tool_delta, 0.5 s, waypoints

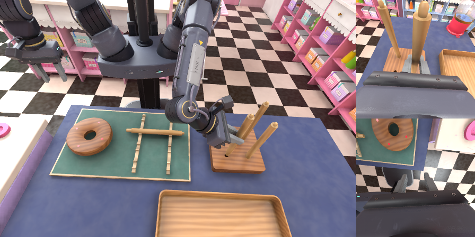R -400 407 477, 1 100 0, -99 0 -17, 45. L 218 451 287, 85 53 0, 0 0 -100, 18. Camera 610, 5 79 62, 100 -6 0

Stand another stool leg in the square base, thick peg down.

R500500500 L490500507500501500482
